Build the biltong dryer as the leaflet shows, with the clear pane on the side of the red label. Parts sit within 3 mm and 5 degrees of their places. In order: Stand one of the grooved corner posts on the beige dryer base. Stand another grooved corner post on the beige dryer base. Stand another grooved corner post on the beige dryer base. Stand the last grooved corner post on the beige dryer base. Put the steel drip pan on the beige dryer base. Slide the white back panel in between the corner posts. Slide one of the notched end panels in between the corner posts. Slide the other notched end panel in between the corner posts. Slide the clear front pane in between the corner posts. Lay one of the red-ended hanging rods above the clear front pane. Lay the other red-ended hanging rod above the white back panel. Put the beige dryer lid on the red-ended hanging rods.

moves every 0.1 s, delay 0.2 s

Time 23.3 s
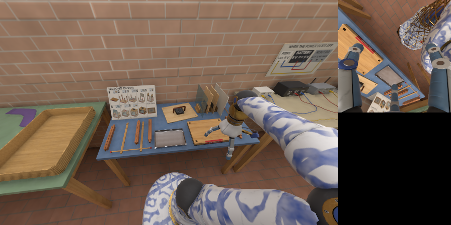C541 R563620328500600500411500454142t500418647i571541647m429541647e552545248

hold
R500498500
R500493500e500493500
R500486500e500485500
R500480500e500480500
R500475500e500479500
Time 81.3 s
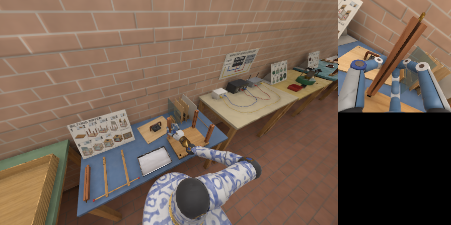C541 R501677402447503585585499553017t500472646i508507641m493507641e591638302

R500501500
R500503500
R500505500
R500506500
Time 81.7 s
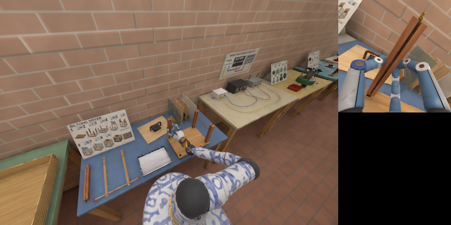C541 R501678402448502585585499553017t500472646i508507641m493507641e591640302

R500505500
R500503500
hold
hold
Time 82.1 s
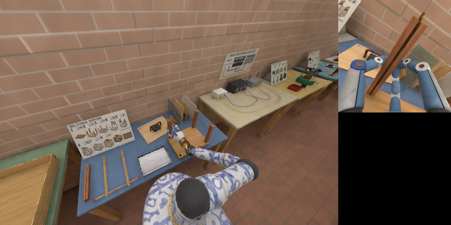C541 R501681402448502585585499553017t500472646i508507641m493507641e590642302

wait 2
R500503500
R500506500e498500504
R500507500e498497507
R500506500t500526487i501488498m500488497e498496507
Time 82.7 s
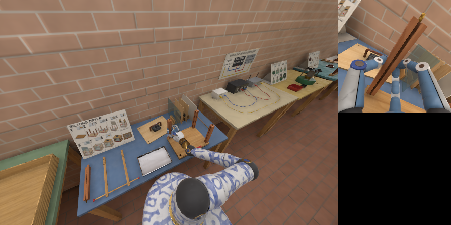C541 R501682402448503585585499553017t500472646i508507641m493507641e590643302

Rt500509496i500496499m500496499e499497504
Rt500499500i501500500m499500500
R500500500t500499500i501500500
Rt500499500i502501500m498500500
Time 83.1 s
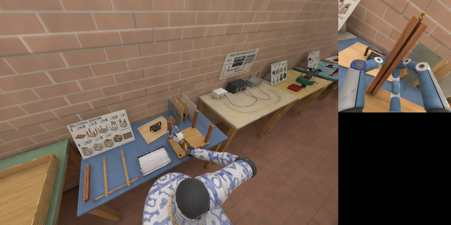C541 R501684402447502585585499553017t500472646i508508641m493508641e589641304

Rt500499499i503501500m497501500
Rt500496500i509504502m491504502
Rt500492500i517507504m480509504
Rt500494501i516507505m482508505
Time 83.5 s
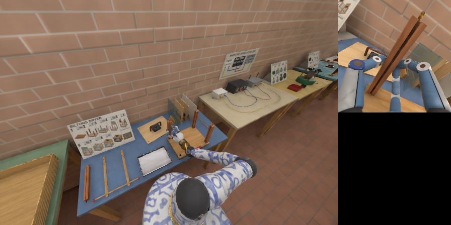C541 R501684402448502585585499553022t500468646i509509641m492509641e589641304

Rt500498500i512505503m487505503
Rt500502500i506503502m494502502
Rt500504500i503501501
Ri502501501
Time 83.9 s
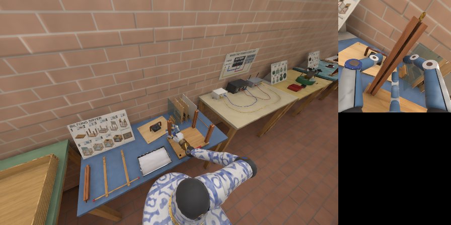C541 R501684402448502585585499553051t500462647i526516646m473517646e589641304

Rt500501500m499500500
Ri501500500
R501500498
R505500491
R510499484501500500500t500502500i498498500m502499500
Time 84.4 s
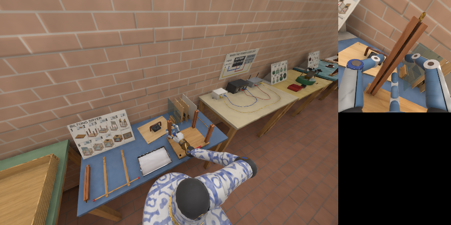C541 R501684402448502585585499553053t500465646i529517647m470517647e589641304

R511499479i496498499m504498499
R508501478503498498500t500511497i486492495m513492495
R497503479508496493500t500501500i499500500m501500500
R486504481512493490500t500507498i492495498m508495498
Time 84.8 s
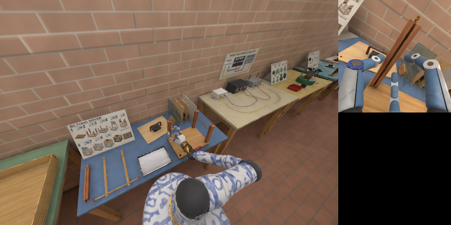C541 R505684396448502585585498552050t500467646i528516646m472516646e592640299

R478506481515491487500t500497502i506503503m495503503
R474507480518490485500m496502502
R473507480519490484500
R473507480518490484500e494505511
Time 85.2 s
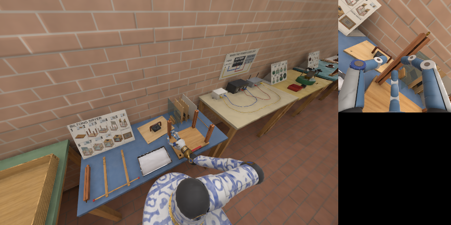C541 R500686387440497580578477558035t500473645i521512645m479512645e592641298

R473506480518489484500e494504511
R473505481518489484500
R472505482518490483500
R470505484518490483500
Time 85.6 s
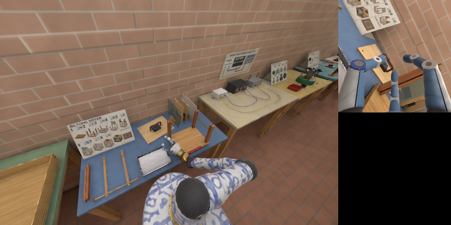C541 R487689378427493568559443557045t500469647i527515647m474515647e589643303

R468503487518489484500e490502516
R468503489518489484500e490502516
R468502489518490484500e491501515
R467501489518490484500e490503514
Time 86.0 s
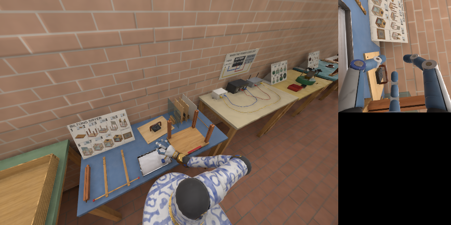C541 R473691370416496554532416544046t500469647i527515647m474515647e586645309

R467501489518489483500e489501515
R468501489518490483500e488498518
R468501489518490484500e487502516
R467502490518490483500e486508513
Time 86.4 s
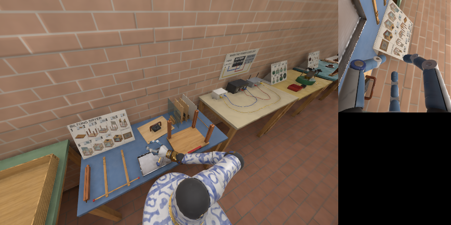C541 R458692365408505540503402521046t500469647i527515647m473515647e581646316

R468501489518490484500e481494525
R468501487518490484500e467463549
R467502489518490483500
R467503490518490483500
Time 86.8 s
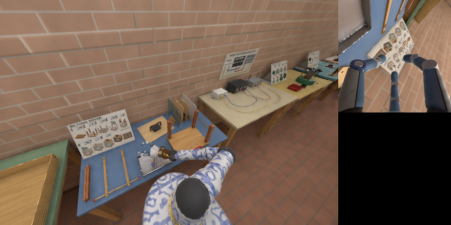C541 R443693360406519529478403492046t500469647i527515647m473515647e574646325

R468502490519491483500
R470502491518492484500
R482501495510495490500
R495499498
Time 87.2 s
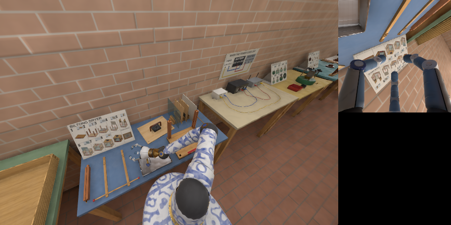C541 R428695355409536522458418461046t500469647i527515647m473515647e548621349

hold
R500500500500500500500
R497500499502499499500
R486501495508496493500
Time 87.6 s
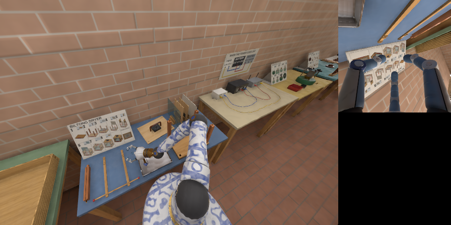C541 R423695353412542521453426452046t500469647i527515647m473515647e537612353

R473502491515492486500
R466502489518491483500
R466501489518491483500
R466501490519490483500
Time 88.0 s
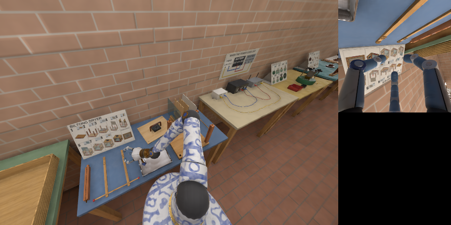C541 R417696351415549521450438440046t500469647i527515647m473515647e522604354

R466501489519490483500e426466467
R466501489519491483500e431471460
R466501489519491483500
R465500489519491482500
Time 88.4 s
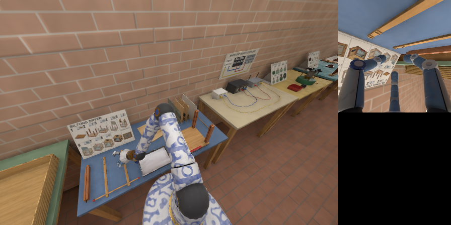C541 R402697346425562524450471419046t500469647i527515647m473515647e488588345

R466501488519491482500
R466501487519491483500
R467502487519492483500
R470505482519492483500
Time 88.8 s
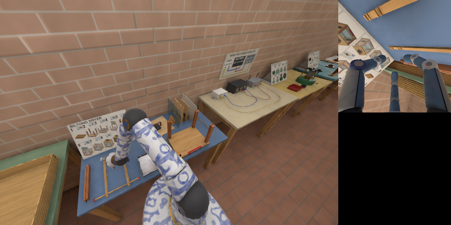C541 R387698341438572532460507408046t500469647i527515647m473515647e461579323

R473507478518491483500
R477508478517492484500
R480509480516493486500e477544395
R480508481515493487500e490568384
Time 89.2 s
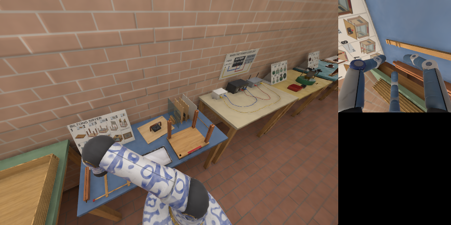C541 R374701334451576544480539410046t500469647i527515647m473515647e441582290

R476503479515492488500e505588393
R473500475516491489500
R475504475517491488500
R477509476517491487500
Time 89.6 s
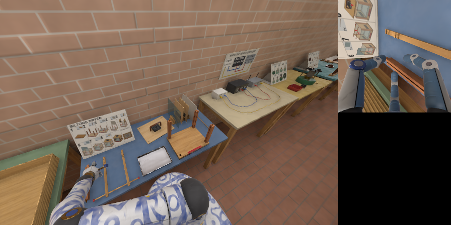C541 R365705325461574554502560420046t500469647i527515647m473515647e435608246

R482509481514493489500
R489506487510495492500
R494504494506497496500
hold
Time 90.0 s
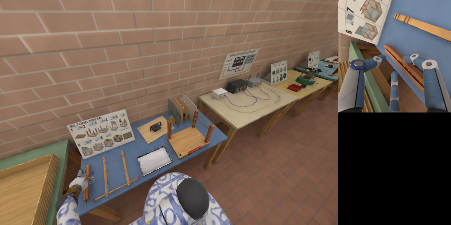C541 R355707315466568566524574437046t500469647i527515647m473515647e441635235

hold
hold
hold
R501506499
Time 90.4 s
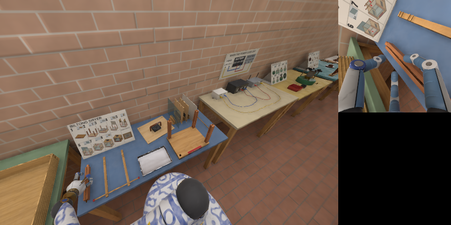C541 R354708314467565568529576441046t500469647i527515647m473515647e442639235

R502513499499500501500e503510501
R502516500e503512503
R501514500e502510504
R500513500e501509505
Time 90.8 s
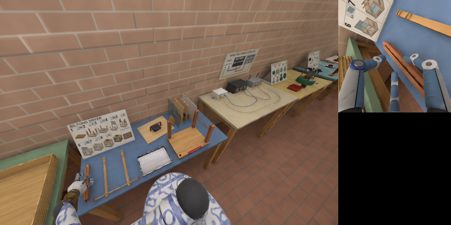C541 R354712313467565568528576441046t500469647i527515647m473515647e442641236

R500511500t500504500i497498500m503498500e500508505
R500507501t500509500i492496500m508496500e500503503
R500503500500499500500t500513500i489494500m511494500e499499501
R500501500t500512500i488494500m511494500
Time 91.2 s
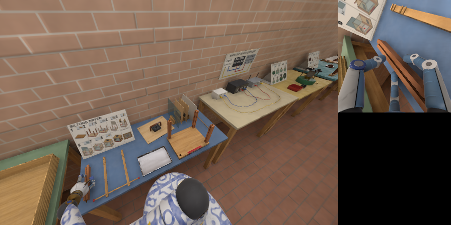C541 R355718313467565568528576441045t500470647i527515647m474515647e443646238

Rt500504498i494497497m505497497
Rt500509494i484491490m516491490
Rt500516489i475487482m525487482
Rt500519488i470485478m530485479
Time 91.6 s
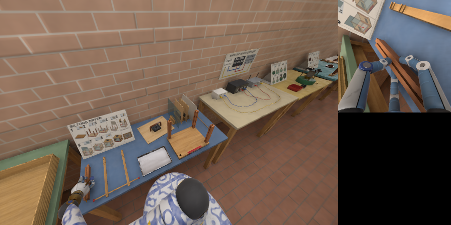C541 R354719313466565568528576441024t500483647i519510648m481510648e443646238

Rt500519488i466485475m534484475
Rt500516490i466486474m534486475
Rt500511494i465488475m535488475
Rt500508496i464490475m535490475
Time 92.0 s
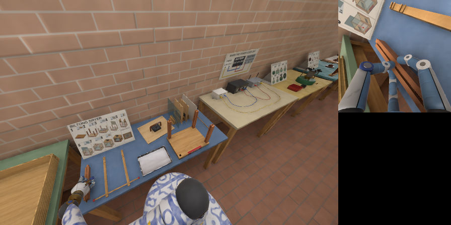C541 R354719313466565568528576441013t500493640i518504644m482504644e443646238

Rt500507496
Ri464490474m536491474
Ri463491474m537491474
R500499500t500506496i463491473m537491473
R501493500t500506497i462491473
R501485499t500505497i462491472m538491472
R501480498t500504498
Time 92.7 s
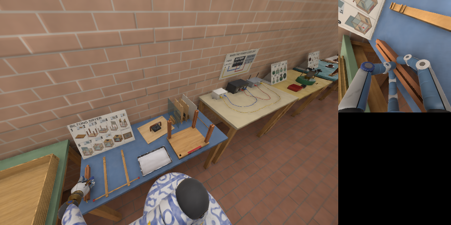C541 R355718313466565568528576441011t500495639i517504644m482503644e443646238

R501478499
R501480499m538492472
R501483499t500503499i461492472
R501490500m539492472
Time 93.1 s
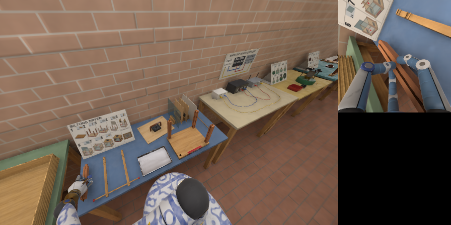C541 R355709313466565567528576441011t500495639i517504644m482503644e442639234

Rt500502499
R500499500i462493472m539493472
Rt500501500
R502498501499501500500i461493472
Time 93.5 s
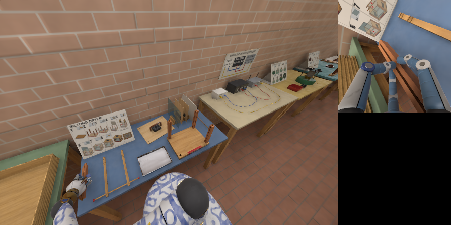C541 R355706313466565568528576441011t500495639i517504644m482503644e442636233

R512496505496502502500t500500501m539494472e500489494
R525493509493503505500
R538490513490505508500t500499501i461494473
R548489517487507509500i462494473m538495473
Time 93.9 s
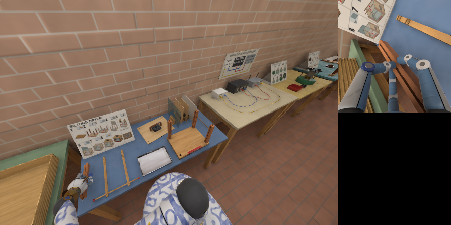C541 R359705314466567565525574437011t500495640i517504644m482504644e442633232

R553491519487508508500t500498501
R552490517487508507500i462495473e494400582
R550487516485507507500t500498501i461495473m539495473e507418594
R552485517483507509500
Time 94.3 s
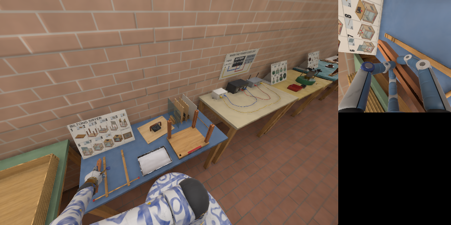C541 R379700321462573557508564423012t500494640i517504644m483504644e439598241

R556484519482509509500i461495472m539496472
R558485520481510509500t500499501e543459587
R560487519481510508500e552468582
R560489519481510508500
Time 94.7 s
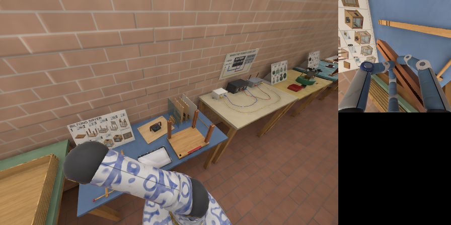C541 R403694328458579544490544411013t500492641i517504644m483504644e447568280

R562491519480510507500i460495472
R562493518480510506500
R562494517480511505500
R558494516481510504500
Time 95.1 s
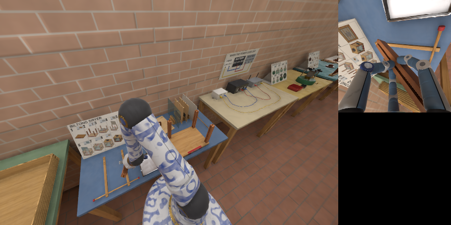C541 R429688335454584528472517405013t500492642i517504644m483504644e472557310

R554495515482509503500e588501531
R552497514483509502500e594509524
R552497515483509502500
R552496516483509501500
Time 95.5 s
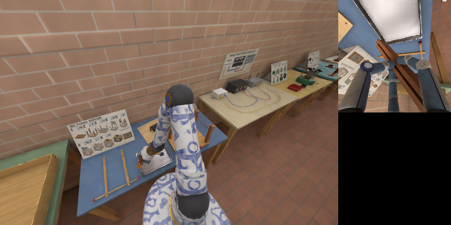C541 R454686341452586513458490410013t500492642i517504644m483504644e506554326

R557495519483511500500
R560494520483512500500e598542476
R562493520481512501500e575538471
R562493520480512500500e553531473
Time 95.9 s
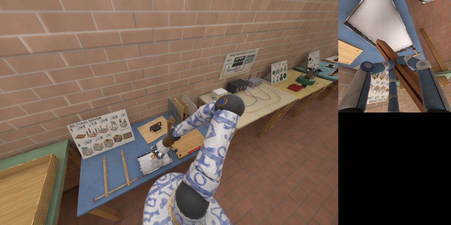C541 R477683347452587499445469422013t500492642i517504644m483504644e551565326

R562493521481511499500e535523479
R561493521482511498500
R557492520483511498500t500499501
R548495517485510498500
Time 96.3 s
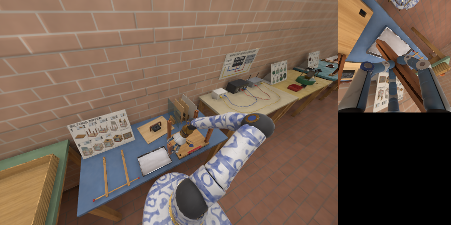C541 R504679355450585484434450443013t500492642i517504644m483504644e576577314

R531505511490506498500
R516512505494503499500m539496473
R506509502
R503503500
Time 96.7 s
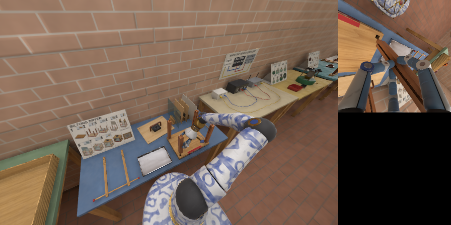C541 R521678361449582475428443460014t500491642i517504644m483504644e579582313

hold
Ri461496473
R500500500m539496474
hold
hold
